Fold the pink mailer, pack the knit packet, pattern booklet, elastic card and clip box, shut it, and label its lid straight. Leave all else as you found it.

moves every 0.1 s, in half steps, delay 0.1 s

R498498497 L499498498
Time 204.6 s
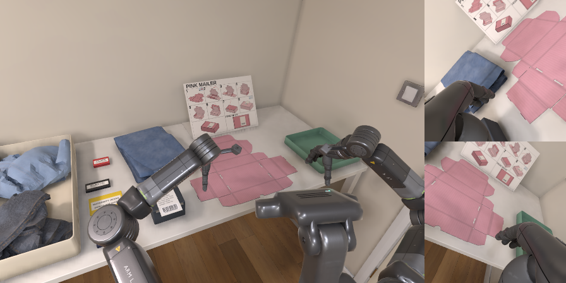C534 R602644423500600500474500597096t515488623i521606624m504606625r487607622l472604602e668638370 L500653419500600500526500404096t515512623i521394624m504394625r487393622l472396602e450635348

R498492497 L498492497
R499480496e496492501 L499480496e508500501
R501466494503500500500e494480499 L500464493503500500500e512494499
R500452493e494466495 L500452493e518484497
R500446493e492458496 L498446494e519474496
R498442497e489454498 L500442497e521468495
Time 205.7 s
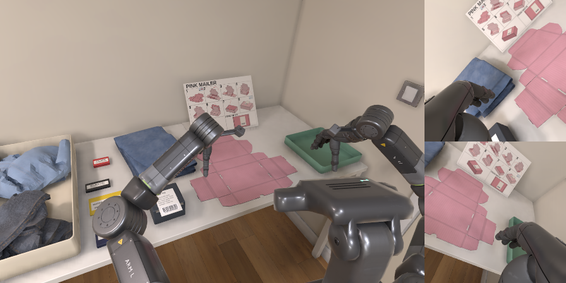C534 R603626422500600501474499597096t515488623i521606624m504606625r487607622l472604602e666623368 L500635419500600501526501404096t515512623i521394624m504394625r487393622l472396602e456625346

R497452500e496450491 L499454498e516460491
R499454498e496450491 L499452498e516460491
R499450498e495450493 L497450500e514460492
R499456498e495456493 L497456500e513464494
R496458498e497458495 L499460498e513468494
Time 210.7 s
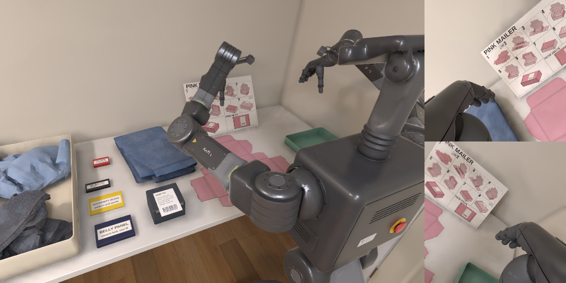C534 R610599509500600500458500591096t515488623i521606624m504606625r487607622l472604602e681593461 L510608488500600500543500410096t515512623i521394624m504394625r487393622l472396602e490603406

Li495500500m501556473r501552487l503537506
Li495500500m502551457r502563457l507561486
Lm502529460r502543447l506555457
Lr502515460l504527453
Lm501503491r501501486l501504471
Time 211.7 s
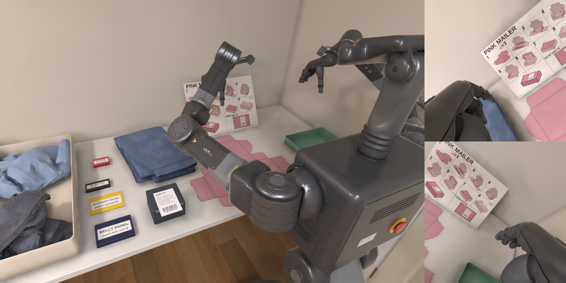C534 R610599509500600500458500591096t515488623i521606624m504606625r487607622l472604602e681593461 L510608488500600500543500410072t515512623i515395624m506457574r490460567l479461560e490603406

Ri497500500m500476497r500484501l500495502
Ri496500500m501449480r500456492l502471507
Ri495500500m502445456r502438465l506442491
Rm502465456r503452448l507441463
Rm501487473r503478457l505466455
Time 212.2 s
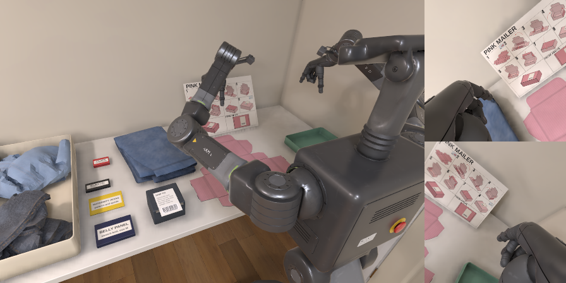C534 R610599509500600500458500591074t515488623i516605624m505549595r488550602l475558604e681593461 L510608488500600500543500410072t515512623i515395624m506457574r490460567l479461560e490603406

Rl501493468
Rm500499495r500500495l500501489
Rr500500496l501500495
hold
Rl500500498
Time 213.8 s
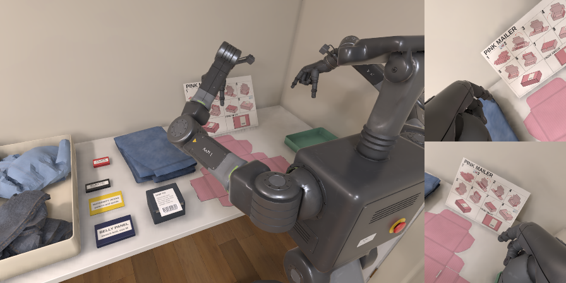C534 R599602500477595481451506587072t515488623i515605624m506544575r490540566l479539560e683595460 L510608488500600500543500410072t515512623i515395624m506457574r490460567l479461559e490603406

R451492444463496541500e515508490
R454488442455498544500e517514490
R454474442450500547500e521516488
R457466442445502551500e518516487
R462450446441504552500e520512486
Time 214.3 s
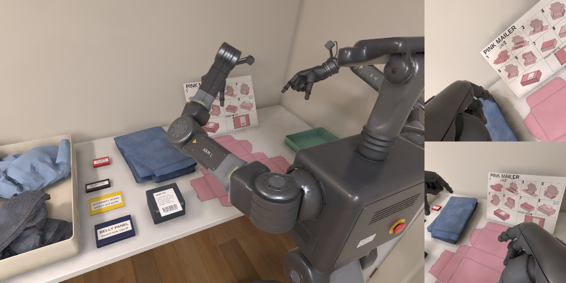C534 R586599486448569450445517582072t515488623i515605624m506544575r490540566l479539560e687598457 L510609488500600500543500410072t515512623i515395624m506457574r490460567l479461559e490603406

R469444453434508552500e518510484
R477438465428512551500e518514484
R486426480421514551500e522510482
R495428496415516550500e523512481
R504428517410520549500e522512479
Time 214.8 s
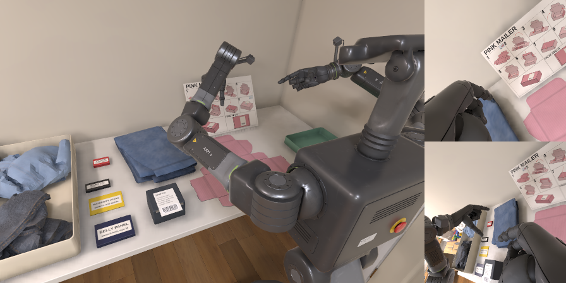C534 R580582477426505433440539570072t515488623i515605624m506544575r490540566l479539560e692601453 L510608488500600500543500410072t515512623i515395624m506457574r490460567l479461559e490602406

R512432538405522550500e521510481
R519442555401522548500e517512483
R518460573400524546500e512514489
R514476588399524544500e500516497
R502504599400524542500e489520508
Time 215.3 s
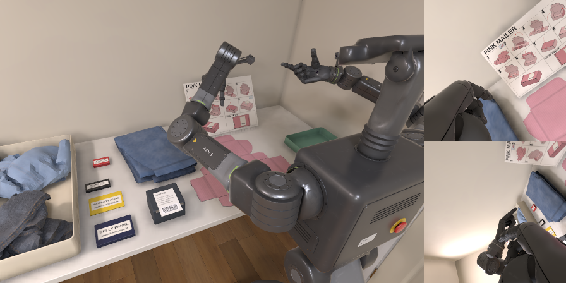C534 R583565491429435475431560540072t515488623i515605624m506544575r490540566l479539560e697603449 L510608488500600500543500410072t515512623i515395624m506457574r490460567l479461559e490603406

R490532603401524536500e477522519
R473566600399524527500e467528526
R463596590398522518500
R456624573396520512500e454534528
R450648547396516502500e454534525
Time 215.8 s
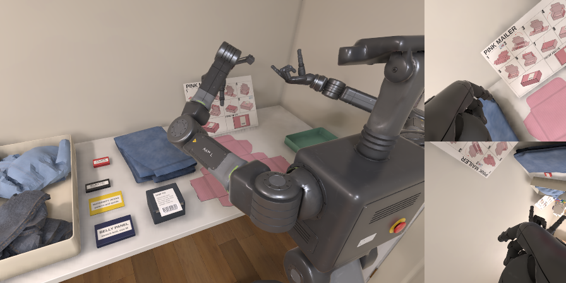C534 R579580519448431550421561502072t515488623i515605624m506544575r490540566l479539560e690609454 L510608488500600500543500410072t515512623i515395624m506457574r490460567l479461559e490603406

R447668518396512495500e453534524
R445676488398508487500e456530521
R449676460400504483500e457528518
R459670438403500478500e462526515
R480656426405500477500e470522509
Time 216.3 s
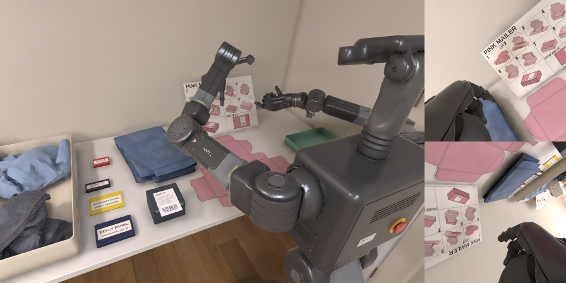C534 R567624520451498587424551459072t515488623i515605624m506544575r490540566l479539560e680617459 L510608488500600500543500410072t515512623i515395624m506457574r490460567l479461559e490603406

R503638424408504477500
R530612432412510479500
R550592443416516481500
R567572453418522482500
R574554460424524483500
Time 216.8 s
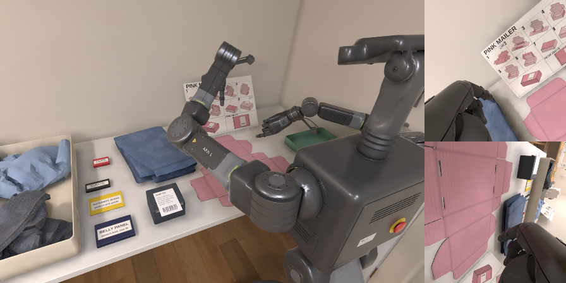C534 R573656504463566566427523436072t515488623i515605624m506544575r490540566l479539560e677620459 L510608488500600500543500410072t515512623i515395624m506457574r490460567l479461559e490602406

R575538464431526485500e523490491
R572524466436526489500e525486490
R563512468443524492500e523486491
R555502471448520493500
R549498473454518494500
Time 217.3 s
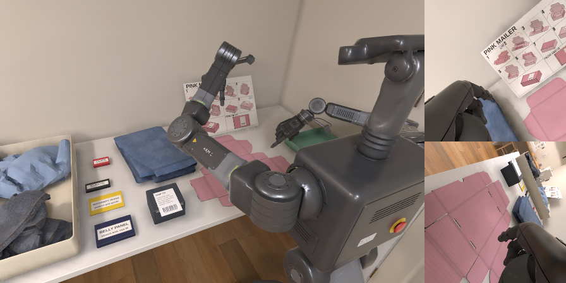C534 R591665494482595526416498446072t515488623i515605624m506544575r490540566l479539560e683618457 L510608488500600500543500410072t515512623i515395624m506457574r490460567l479461559e490602406

R539494475462516495500
R531492478468514496500
R524492483473510497500
R520492486479506498500
R513494491486504498500
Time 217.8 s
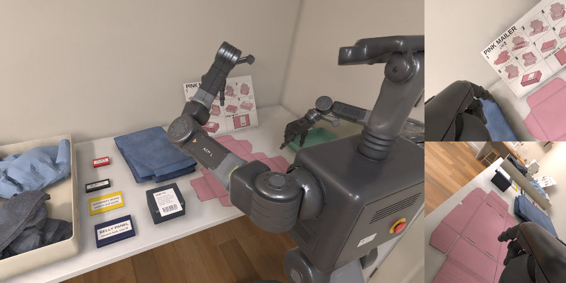C534 R600664489487599499410487458072t515488623i515605624m506544575r490540566l479539560e686617455 L510608488500600500543500410072t515512623i515395624m506457574r490460567l479461559e490603406

R507494493
R502496496497502500500
hold
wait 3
R497496495
R497494495
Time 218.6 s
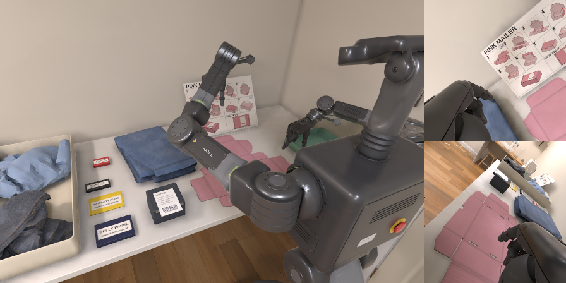C534 R602664488487599494409486461072t515488623i515605624m506544575r490540566l479539560e687617454 L510608488500600500543500410072t515512623i515395624m506457574r490460567l479461559e490603406

hold
hold
hold
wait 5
R499542506t500505502i500490502e491508504 L496524483502516499500t500495502i500510502
R500584514t500510501i500484500 L491552470504530499500t500490501i500516500
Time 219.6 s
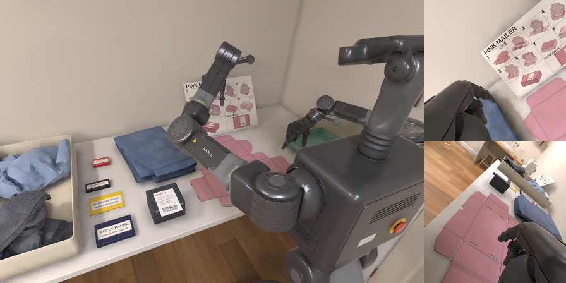C534 R601663487487599494409486461072t515488623i515605624m506544575r490540566l479539560e687617454 L510608488500600500543500410072t515512623i515395624m506457574r490460567l479461559e490603406

R501614522t500511501i500484497 L486572459504540499500t500489501i500516497
R499606520t500511500i500488491 L486572459503542498500t500489500i500512491
R499570513t500510495i501489483 L488572459503542498500t500490495i501511483
R501530504t500511489i501491487 L490570458503542498500t500488489i501509487
R500502500503500500500t500512483i500497492 L489570456504542499500t500488483i500503492
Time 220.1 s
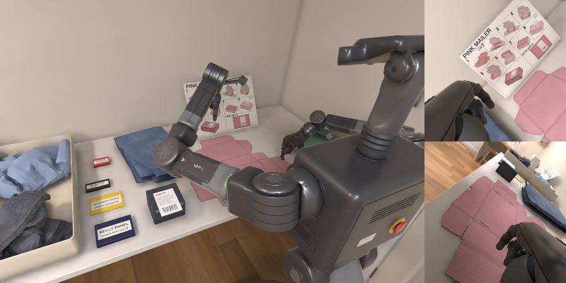C534 R601685492487599494409486460044t515503624i515582616m506544575r490540566l479539560e681625455 L507624480501600503514502401044t515497624i515418616m506457574r490460567l479461559e480617394

Rt500505490i500499498 L488570455503542498500t500495490i500501498
Rt500505492 L489572456503540498500t500496492
Rt499502500i500498499r500500499l500500499 L489572456505540497500t499499500i500502499r500499499
Rt500507499i501493498m500500497r500500498l500500498 L487570458503540498500t500493499i501507498m500500497r500499498l500499498
Rt500501499i500500501m501500500r499500500l500501500 L489570456503542498500t500499499i500500501m500499500r500499500l500499500
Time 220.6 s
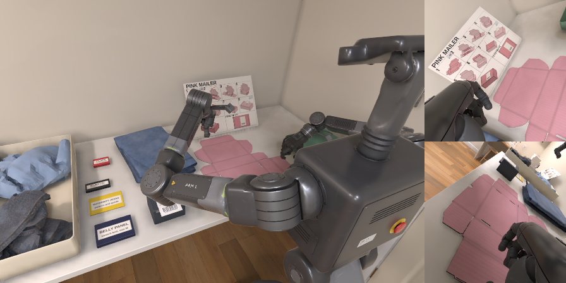C534 R601686492487599495409486460030t516515608i516577607m506544575r490540566l479539560e681625455 L505641470504600505480506402030t516485608i516423607m506457574r490460566l479461559e474629378

Ri500502501m500500501 L489570456503542498500i500498501m500500501l500500501
Rl500500501 L488572455504540499500r500500501
L486572453504540499500
L488570452504542499500
L488570452503542498500
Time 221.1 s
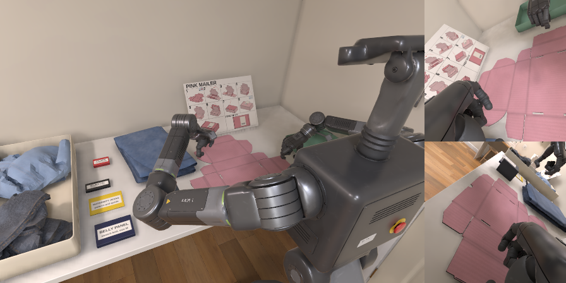C534 R601686492487599495409486460029t516517607i516577608m506544575r490540566l479539560e681625455 L503659460507600506448509415029t516484607i516423608m506457575r490459566l479461560e472636365

L486572453503542498500
L486572453503542498500
L486572453504542499500
L485570452504542499500
L486566453504538499500
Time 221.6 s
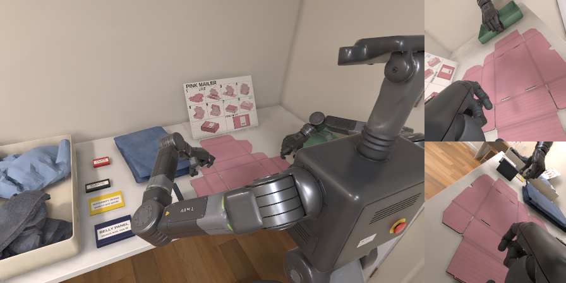C534 R601686492487599495409486460029t516516607i516577608m506544575r490540566l479539560e681625455 L500677449511599507422512438029t516484607i516423608m506457575r490460566l479461560e473641357

L492542469503526498500
L497518485
hold
hold
hold
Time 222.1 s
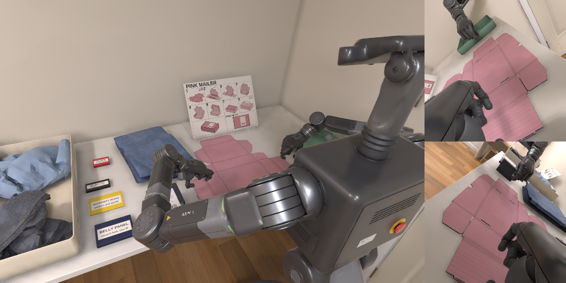C534 R601686492487599495409486460029t516516607i516577608m506544575r490540566l479539560e681625455 L498686443513599507412515454029t516484607i516423608m506457575r490460566l479461560e474644355

hold
hold
L500496497
R502496499
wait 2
R500498497
hold
R502508496 L502506496
R502522496 L503522498
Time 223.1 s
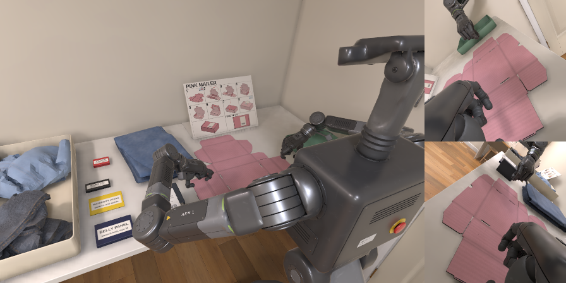C534 R601686492487599495409486460029t516516607i516577608m506544575r490540566l479539560e681625455 L498686442513599506412514454029t516484607i516423608m506457575r490460566l479461560e474644355

R502536496 L505536497
R502540496 L505542497e507508500
R502538496 L505538497
R499530496 L503530498501500502500
R498520497 L502520499
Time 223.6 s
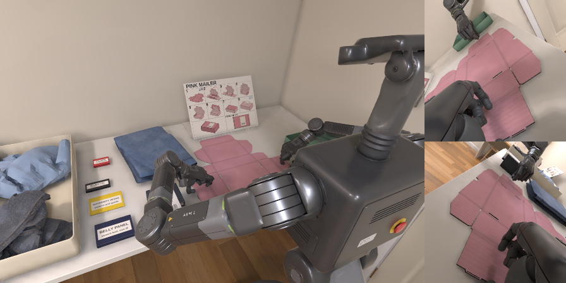C534 R602694491487599495409486460029t516516607i516577608m506544575r490540566l479539560e680629454 L499694442513599506412514454029t516484607i516423608m506457575r490460566l479461560e476645355

L502510499
hold
R500500497
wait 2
R499502498 L500502497
R499504498 L502504499t501499500
R499506498
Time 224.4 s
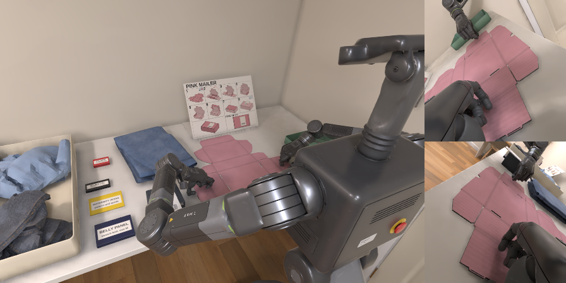C534 R602696491487599495409486460029t516516607i516577608m506544575r490540566l479539560e679630454 L499696442512599507412514454029t515484607i516423608m506457575r490460566l479461560e476646355

L502504499
hold
Rt501500500 Lt502500500
hold
R494504495t501500499 L506502501t502501500
R486502490 L515500504
R485496489 L519496506
R489490491 L513490505
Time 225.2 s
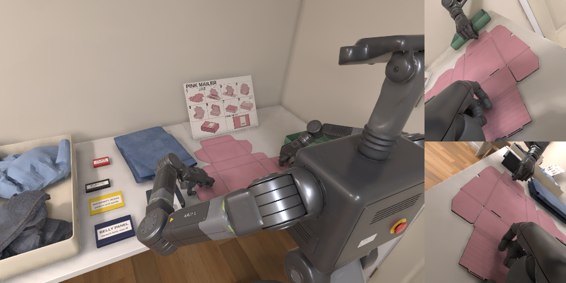C534 R601697491488599495409487460028t517517607i516577608m506544575r490540566l479539560e679630454 L500696443512599507412514454029t517483607i516423608m506457575r490460566l479461560e477647355

R499486496 L519486506t500499499
R517488503t499501499 L531488510
R531492510t499502499e513488498 L546492514t499497498
R539496509 L553494516
R530492508t499503499 L545490515t498496498
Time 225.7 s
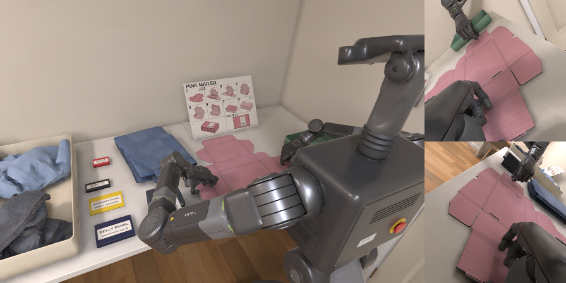C534 R604695492488599495409487460031t517515607i516577608m506544575r490540566l479539560e681629454 L504695444512599506412513454032t518486608i516423608m506457575r490460566l479461560e477647357

R512484499t499503498 L530482511t498496498
R494478495 L519476506t498495498
R484474492t498504498 L515474504t498495497
R480470489t498505497 L519470506
R472462485 L527464510t499494497
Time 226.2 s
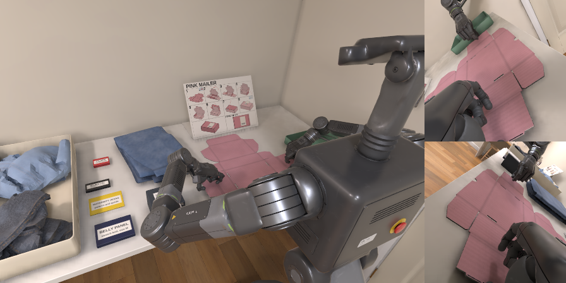C534 R608692493488599495409487461031t517514608i516577608m506544575r490540566l479539560e683627453 L510692446512599506412513454031t516486608i516423608m506457575r490460566l479461560e478647358

R464460484t498506497 L535458515t499494497
R456462480t498506497 L543462519500502497500
R451472476t498506497 L548472520
R448484475 L549484521
R448494478 L548494522t499499499
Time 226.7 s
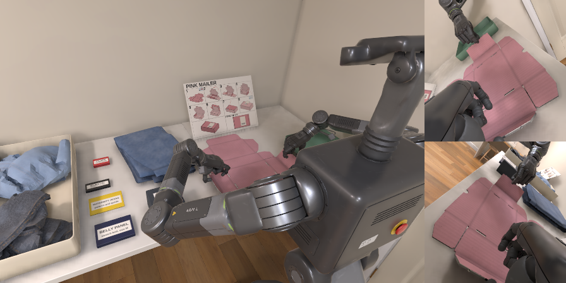C534 R602682490487599496409487461027t516519606i516577608m506544575r490540566l479539560e683624454 L516682449511599507412513454026t516480605i516422608m506457575r490460566l479461560e478646362

R451500479t499499500 L548500522t500501500
R452506480496498505500t499497501e481508508 L545506522501500494500t500503500
R458512483495500513500t500496501 L541512520505500487500t500504501
R465516485491500521500t500495501 L534516517509500479500t500505501
R474518487489500525500t500495501 L524516513513500474500t500505501
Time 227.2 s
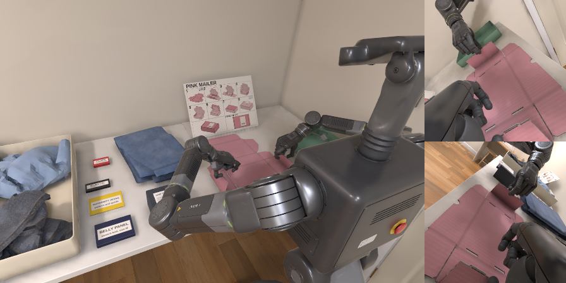C534 R591682485484599494410483460024t515521605i516577608m506544575r490540566l479539560e679625456 L527682454515599507413517455024t515479605i516422608m506457575r490460566l479461560e482648368

R480518489487500526500t500494501 L519516509515500472500t500505501
R480512489488500528500 L517510507515498472500t500503500
R498502497492500523500t501497500 L502502499511498480500t500503500
R526486509 L475486486
R552478522500500500500 L448478475502500499500
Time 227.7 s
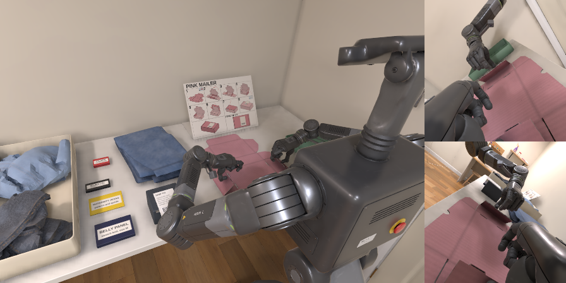C534 R586685483465592485416461463030t515516607i516578608m506544575r490540566l479539560e678633453 L532685457534592518419539457029t515484607i516422608m506457575r490460566l479461560e487655365

R564486528503500493500 L436486469497502507500e467474474
R564504528505500489500 L435504467495502511500t501500499
R561520528505500487500t500500499 L436522469492500513500
R555510512507500485500t500501500 L451512466492500513500t501499500
R547476491505500487500e537464491 L476476459494500512500t500499500
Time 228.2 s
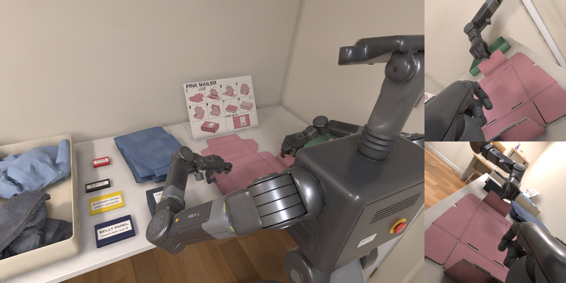C534 R600684489469594487414466462030t516515607i516578608m506544575r490540566l479539560e683630452 L518684450530594516417534456030t516484607i516422608m506457575r490460566l479461560e481651359

R537454459506500488500t500501500e555452481 L505454445495500511500
R528466429505500487500e561454469 L534466430495500513500
R520492410505500487500e556466465 L553494426493500515500
R510512407505500487500 L562512432492500513500
R490530424505500487500 L562530456493500510500
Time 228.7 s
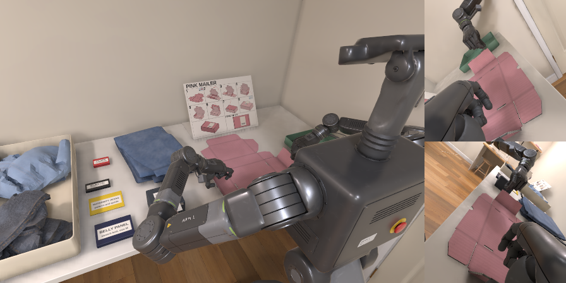C534 R609680479479597492411478461029t516516607i516578608m506544575r490540566l479539560e695621447 L520679436519598511414522455029t516484607i516422608m506457575r490460566l479461560e475646348

R466548445504500488500 L562548490494500509500
R459548470 L550548511496500508500
R472528488500500497500 L526528513
hold
R499498498
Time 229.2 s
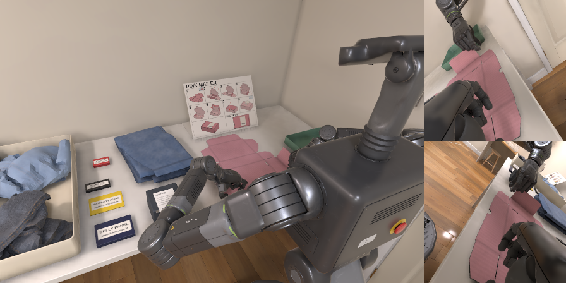C534 R604689468487599494409486461029t516516607i516578608m506544575r490540566l479539560e695623446 L532688433512599506412514454029t516484607i516422608m506457575r490460566l479461560e478650349

hold
hold
hold
L498500501
R498500501
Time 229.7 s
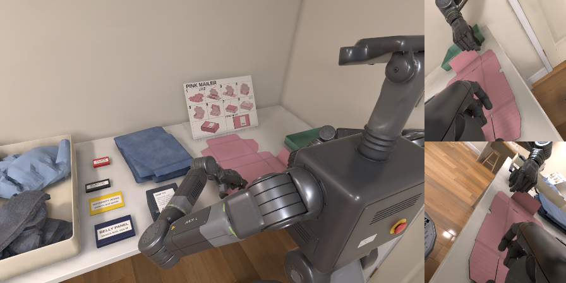C534 R604689467487599495409486461029t516516607i516578608m506544575r490540566l479539560e695623446 L532688433512599506412514454029t516484607i516422608m506457575r490460566l479461560e478650349

L497500500
hold
R500498500
hold
R500502500 L500502500
R497522500 L502522503
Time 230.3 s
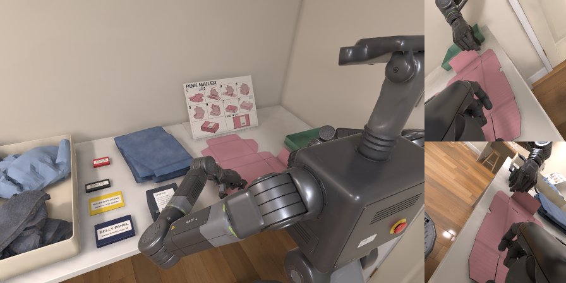C534 R604689468487599495409486461029t516516607i516578608m506544575r490540566l479539560e694623446 L532688433512599506412514454029t516484607i516422608m506457575r490460566l479461560e478650349

R494542499 L505544507502502499500
R493544497 L503546505
R495530496 L505532504
R489514495 L510514503
R484502492 L516504506
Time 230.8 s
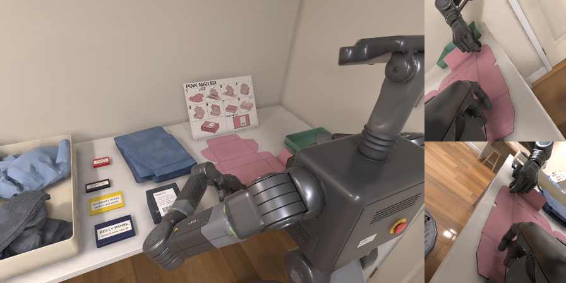C534 R603696468487599495409486461029t516517607i516578608m506544575r490540566l479539560e692627446 L533696434513599507412515455029t516483607i516422608m506457575r490460566l479461560e481653349

R484494492 L513496505
R488488494 L510488503
R489480495t500502499 L510480503
R489474495 L510474503
R487470492t499504498 L512472504t499496498
